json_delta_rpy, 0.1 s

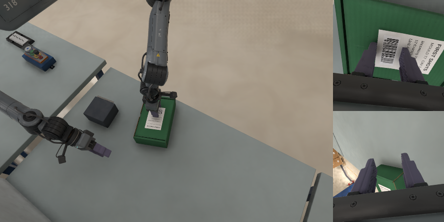R 375 -216 134, 67 20 -72, -69 -20 -69, 46. L 415 78 88, -1 4 -100, 41 -91 -4, 43. Base. Camera 777 -242 932, -33 35 -87, 81 58 -7

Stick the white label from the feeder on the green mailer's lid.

{"left": {"position": {"x": -0.3, "y": 2.2, "z": 0.1}, "grip": 0.75}}
